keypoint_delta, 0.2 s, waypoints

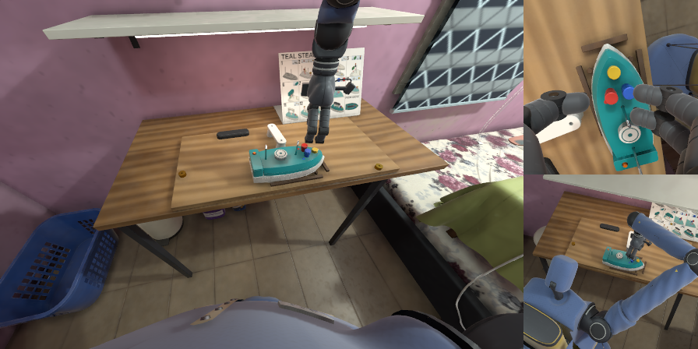R 159 333 470, 1 100 -8, -11 -8 -99, 47, tips 0 -36 160, 15 34 161, -15 34 161. Base. Head 3 48. Camera 479, 0 74 67, 100 0 0

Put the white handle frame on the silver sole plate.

R463498546528499503470504513t500499500i500501500m500501500 E500500
